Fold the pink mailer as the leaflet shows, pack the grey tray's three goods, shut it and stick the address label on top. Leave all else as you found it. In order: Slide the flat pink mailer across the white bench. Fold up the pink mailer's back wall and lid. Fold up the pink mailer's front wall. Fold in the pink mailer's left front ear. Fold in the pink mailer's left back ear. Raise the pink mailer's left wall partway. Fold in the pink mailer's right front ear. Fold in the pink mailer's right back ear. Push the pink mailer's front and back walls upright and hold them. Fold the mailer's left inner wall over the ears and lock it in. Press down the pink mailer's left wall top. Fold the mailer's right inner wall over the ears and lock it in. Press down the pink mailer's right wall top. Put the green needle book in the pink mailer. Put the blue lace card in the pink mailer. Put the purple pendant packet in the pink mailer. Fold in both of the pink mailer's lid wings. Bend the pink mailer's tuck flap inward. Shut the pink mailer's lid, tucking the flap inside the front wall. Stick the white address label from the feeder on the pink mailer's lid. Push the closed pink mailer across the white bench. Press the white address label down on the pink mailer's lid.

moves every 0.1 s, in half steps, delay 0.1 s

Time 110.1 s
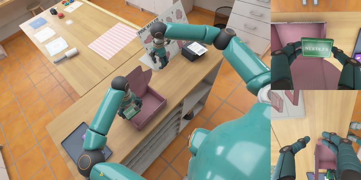C556 R502670400494600507568509427032t500475645i512525647m488524647e577632390 L465683339500600500423500436080t500551646i512454647m488454647e439638270

L554536557500492500500
L531560535
L511576515502498502500
L500588502
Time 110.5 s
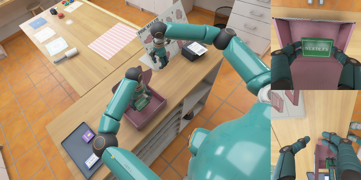C556 R502670401494600507568509427032t500475645i512525647m488524647e577632390 L476690351500600500427500432080t500551646i512454647m488454647e448642282

L500584500
R500500500 L500566498
L500544500
L500522500
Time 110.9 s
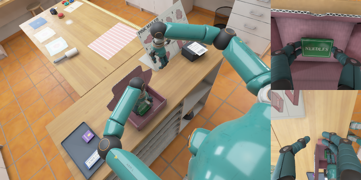C556 R502670400494600507568509427032t500475645i512525647m488524647e577632390 L476707352500600500427500431080t500551646i512454647m488454647e449651282

hold
hold
hold
L500502500t500492500i500506500m500506500
Lt500501500i500500501m500500501
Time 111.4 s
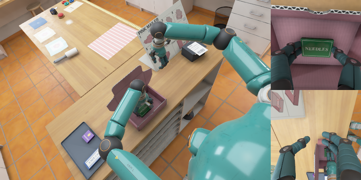C556 R502670400494600507568509427032t500475645i512525647m488524647e577632390 L476710352500600501427501431080t500552646i512454647m488454647e449653281

Lt500502500i500498500m500498500
Lt500503500i500497500m500497500
Lt500503500i500496500m500496500
Lt500507500i500491500m500491500
L500500500t500511500i500482499m500482499
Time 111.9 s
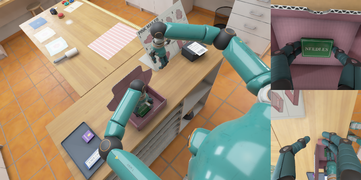C556 R502670400494600507568509427032t500475645i512525647m488524647e577632390 L476710352500600501427500431087t500555646i512451647m488451647e449653281

Lt500512500i500479498m500482499
Lt500507500i500488499m500489499
Lt500504500i500496500
Li500501501
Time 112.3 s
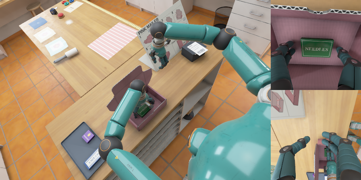C556 R502670400494600507568509427032t500475645i512525647m488524647e577632390 L476710352500600501427500431117t500567646i512432646m488433646e449653281

hold
Li500501500
Li500501500
L500476500
L500434500t500499500e492460503
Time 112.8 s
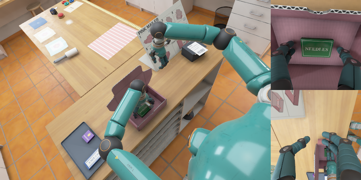C556 R502670400494600507568509427032t500475645i512525647m488524647e577632390 L476710352500600501427500431118t500568646i512433647m488433646e449653281

L498402498e490442501
L495394492
L480412476
L455446448
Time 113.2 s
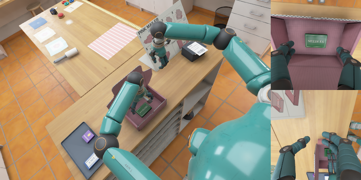C556 R502669400494600507568509427032t500475645i512525647m488524647e577632390 L476692351500600501427500432117t500567646i512434647m488433646e447643282

L435472430498500498500
L428486422
L428492420
L426494423
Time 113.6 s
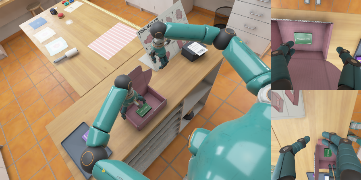C556 R502670400494600507568509427032t500475645i512525647m488524647e577632390 L464684338500600501427501432117t500567646i512434647m488433646e438640268

L427496425e470488410
L425500425500498500500
L423504425
L423508427498498500500
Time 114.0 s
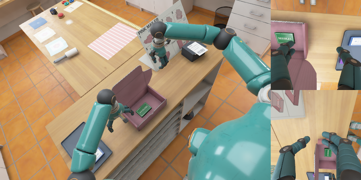C556 R502669400494600507568509427032t500475645i512525647m488524647e577632389 L448683321500600501427501431117t500567646i512434647m488433646e431638249

L421508429498496500500
L421510429
L421510429500496500500
L421510429500496500500
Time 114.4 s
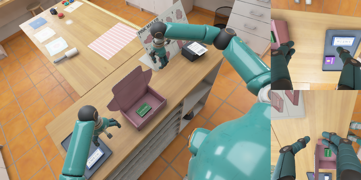C556 R502670400494600507568509427032t500475645i512525647m488524647e577632390 L431685306500600501429500430117t500567646i512434647m488433646e429637231

L419510429
L421512431500496500500e507484445
L434532440
L454562460
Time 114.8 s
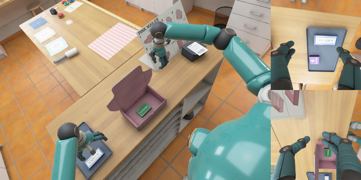C556 R502670400494600507568509427032t500475645i512525647m488524647e577632390 L414688291500600501431501428117t500567646i512434647m488433646e430635218

L476564478
L491536491
hold
hold
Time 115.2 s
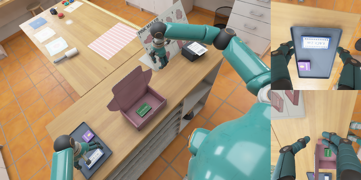C556 R502670400494600507568509427032t500475645i512525647m488524647e577632390 L407698285501600501431501427117t500567646i512434647m488433646e431637214

hold
hold
L500530502
L500556502
L502558500
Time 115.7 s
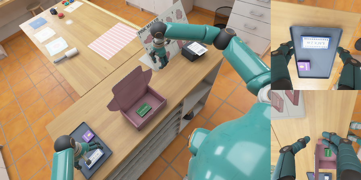C556 R502670400494600507568509427032t500475645i512525647m488524647e577632390 L407700285500600501431501427117t500567646i512434647m488433646e431638214

L500538500
L500522500
L500510500
hold
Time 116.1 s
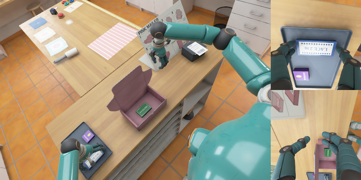C556 R502670400494600507568509427032t500475645i512525647m488524647e577632390 L407709286500600501431501427117t500567646i512434647m488433646e431642214

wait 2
Lt500496500i500505500m500506500
hold
Lt500496500m500506500
Li500504500m500506500
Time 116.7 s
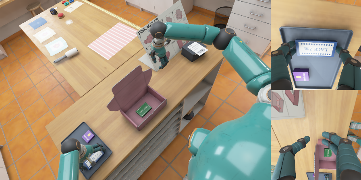C556 R502670400494600507568509427032t500475645i512525647m488524647e577632390 L407710286500600501431501427110t500564646i512437647m488438646e431642214

Lt500503500i500505500m500501501
hold
Lt500497501i500501500m500503501
Lt500488502i500503501m500508501
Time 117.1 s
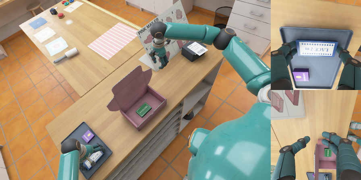C556 R502670400494600507568509427032t500475645i512525647m488524647e577632390 L407710286500600501431501427109t500567645i512441647m488439647e431642214

Lt500483502i500507501m500512501
Lt500484502i500509502m500512501
Li500511502m500513501
Lm500514501
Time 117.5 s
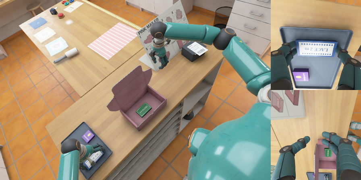C556 R502670400494600507568509427032t500475645i512525647m488524647e577632390 L407710286500600501431501427105t500563646i512440647m488441647e431642214

Li500511501
hold
hold
L500458500
L502414502
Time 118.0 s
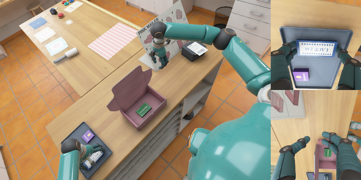C556 R502670400494600507568509427032t500475645i512525647m488524647e577632390 L407709286500600501431501427105t500564646i512441647m488442647e431642214

L513398513
L529412527498502500500
L551440547e493482537
L568468562500502500500e492494547
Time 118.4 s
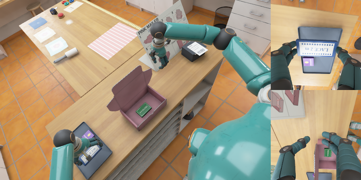C556 R502670400494600507568509427032t500475645i512525647m488524647e577632390 L412689289500600501431500428105t500564646i512441647m488442647e431636215

L577484567500502498500e493504555
L579488569500502498500
L579488569500504500500
L579490569
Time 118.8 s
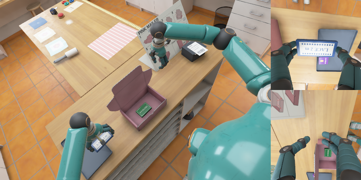C556 R502670400494600507568509427032t500475645i512525647m488524647e577632390 L428686303500600500429500429105t500564646i512441647m488442647e429636227

L577490571
L577492571500502498500
L577492571
L575494573502502500500e520500583
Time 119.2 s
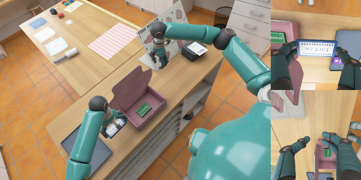C556 R502670400494600507568509427032t500475645i512525647m488524647e577632390 L445683318500600500428500430105t500564646i512441647m488442647e430638243

L573498575e524498584
L571498576
L571502576500502500500
L569498576
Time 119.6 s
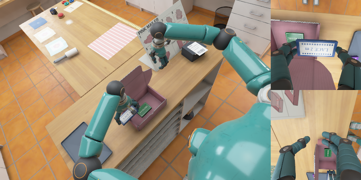C556 R502670400494600507568509427032t500475645i512525647m488524647e577632390 L461683334500600500428500431105t500564646i512441647m488442647e435639262

L569506574
L565516570
L545544550
L523570526
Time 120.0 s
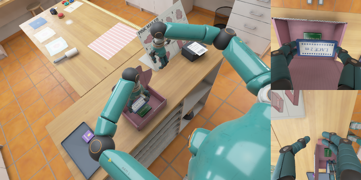C556 R502670400494600507568509427032t500475645i512525647m488524647e577632390 L475685350500600500427500432105t500564646i512441647m488442647e445640279

L507586509
L500582502e504538498
L498566500e502528496
L498544500
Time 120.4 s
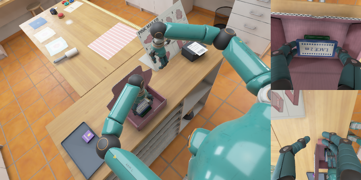C556 R502670400494600507568509427032t500475645i512525647m488524647e577632390 L476702352500600500427500431105t500564646i512441647m488442647e448648282

L500524498
L500508498
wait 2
Lt500492501i500505501m500507501
Lt500501500i500501500m500501500
Lt500501500i500498500m500498500
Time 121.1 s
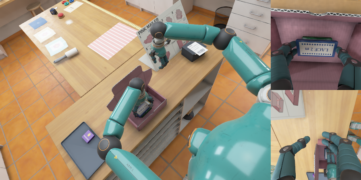C556 R502670400494600507568509427032t500475645i512525647m488524647e577632390 L476707352500600500427501431107t500565646i512441647m488441647e448651282

Lt500502500i500497500m500497500
Lt500503500i500496500m500496500
Lt500505500i500493500m500493500
Lt500503500
hold
Lm500498500
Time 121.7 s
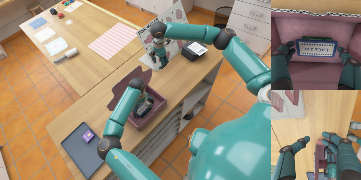C556 R502670400494600507568509427032t500475645i512525647m488524647e577632390 L476707352500600501427501431120t500570646i512432647m488433647e448651281

hold
L500476500
L500432500
L495402492
L484402479
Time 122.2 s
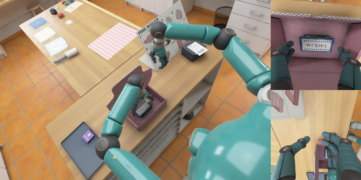C556 R502670400494600507568509427032t500475645i512525647m488524647e577632390 L476697352500600501427501431121t500570646i512432647m488432647e448648282

L480430478
L487468487
L498494496
hold
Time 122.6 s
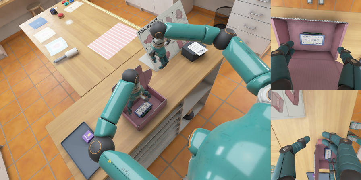C556 R502670400494600507568509427032t500475645i512525647m488524647e577632390 L473685348500600501427501431121t500570646i512432647m488432647e445640279

hold
L469496467t500491500i500508500m500508500
L438492434t500487500i500511500m500512500
L424492417i500511500m500511500e449490410
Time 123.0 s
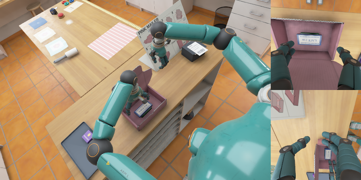C556 R502670401494600507568509427032t500475645i512525647m488524647e577632390 L469685343500600501427500431112t500565646i512436647m488436647e443640276

L426492419t500493500i500511500m500511500
L423494425498492500500t500496500i500510500m500510500
L424498435498482500500t500496500i500504500m500504500
L429500452498474500500t500495500i500504500m500504500
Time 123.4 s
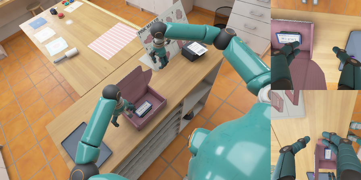C556 R502670400494600507568509427032t500475645i512525647m488524647e577632390 L453683327500600501430501429089t500555646i512449647m488449647e434639257

L437502470500466500500t500503500i500501500m500501500
L446502483500462500500t500499500i500506500m500506500
L453504490500462500500t500497500i500502500m500502500
L455504494498462502500t500498500i500500499m500501500
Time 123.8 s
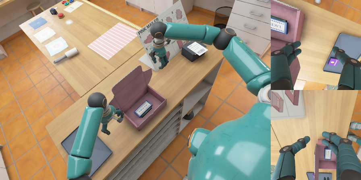C556 R502670400494600507568509427032t500475645i512525647m488524647e577632390 L440684321500600501450501414085t500554646i512453647m488452647e431638247

L457504494498462502500t500492500i500504500m500504500
L457504494500464500500t500497500i500499500m500499500
L457504494500464500500t500496500i500502500m500502500
L457504494500462502500t500501500i500498500m500498500
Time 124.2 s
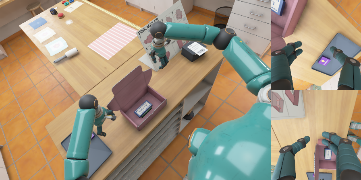C556 R502670400494600507568509427032t500475645i512525647m488524647e577632390 L430685320500600500475500403077t500548646i512454647m488454647e431639245

L457504496500462502500
L457504496500462502500
L457506494500464500500e500494498
L457506494500464500500
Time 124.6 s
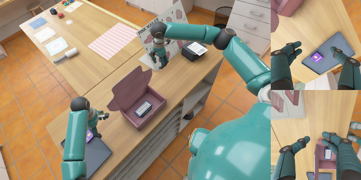C556 R502670400494600507568509427032t500475645i512525647m488524647e577632390 L421685319500600500504500400079t500549646i512453647m488453647e430639245

L457502494500462502500
L457504494500462502500
L457504494500464502500
L457504494500464502500
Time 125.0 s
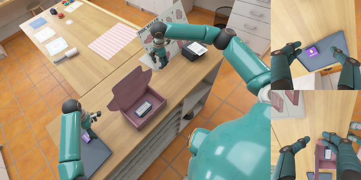C556 R502670400494600507568509427032t500475645i512525647m488524647e577632390 L412686317500600500531500405079t500549646i512453647m488453647e430638245

L457504494500462502500
L457504494500462500500
L457504496500464500500
L457508496500464502500
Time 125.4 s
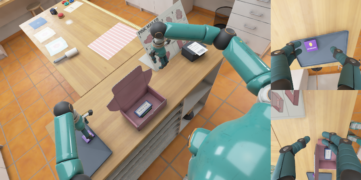C556 R502670400494600507568509427032t500475645i512525647m488524647e577632390 L403687316500600500556500417079t500549646i512453647m488453647e431638247

L459516494500464502500
L465544493500470502500
L476566496500480502500
L490550499500490500500
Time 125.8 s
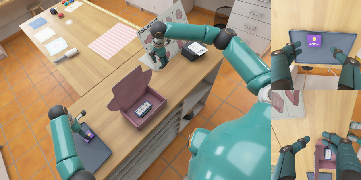C556 R502670400494600507568509427032t500475645i512525647m488524647e577632390 L395694315500600500574500433079t500549646i512453647m488453647e432640250

L496516498
L500500500
hold
L500506500i500499500m500499500
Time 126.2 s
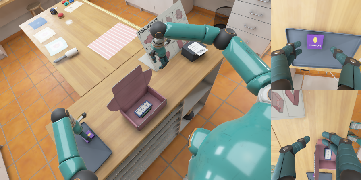C556 R502670400494600507568509427032t500475645i512525647m488524647e577632390 L394698315500600500576500435079t500549646i512453647m488453647e432643251

L498530502
L496554504
L496554504i500499500e503518508
L498538502e502510504
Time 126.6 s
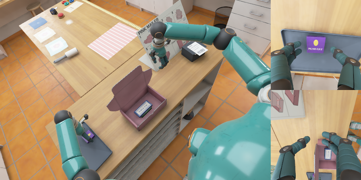C556 R502670400494600507568509427032t500475645i512525647m488524647e577632390 L393706316500600500576500435080t500549646i512452647m488452647e433646252

L500520500
L500508500
hold
L500502500
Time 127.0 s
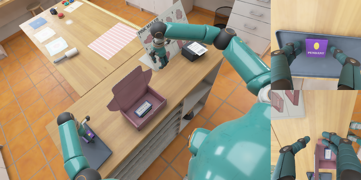C556 R502670400494600507568509427032t500475645i512525647m488524647e577632390 L393710316500600500576500435080t500549646i512452647m488452647e433648252

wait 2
Lt500495500i500505500m500504500
hold
Li500505500m500504500
Li500505500m500505500
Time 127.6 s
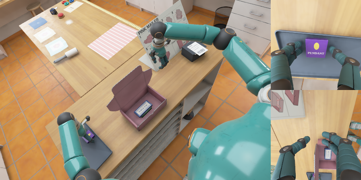C556 R502670400494600507568509427032t500475645i512525647m488524647e577632390 L393710316500600500576500435073t500545646i512455647m488455647e433648252

Lt500499500i500505500m500505500
Lt500498500i500505500m500505500
Lt500496500i500505500m500505500
Li500505500m500505500
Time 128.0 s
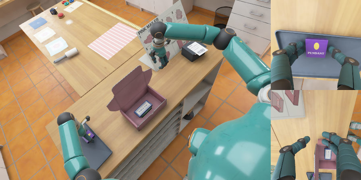C556 R502670400494600507568509427032t500475645i512525647m488524647e577632390 L393710316500600500576500435067t500544646i512460647m488460647e433648252

Lt500496500i500505500m500505500
Lt500495500i500505500m500505500
Lt500495500i500505500m500505500
Lt500495500i500505500m500505500
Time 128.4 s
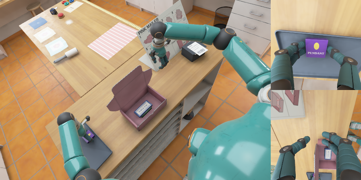C556 R502670400494600507568509427032t500475645i512525647m488524647e577632390 L393710316500600500576500435056t500539646i512465647m488465647e433648252

Lt500499500i500505500m500505500
Lt500497499i500502499m500502499
Lt500491498i500505499m500505499
Lt500485497i500508498m500508498
Lt500485497i500509498m500510498
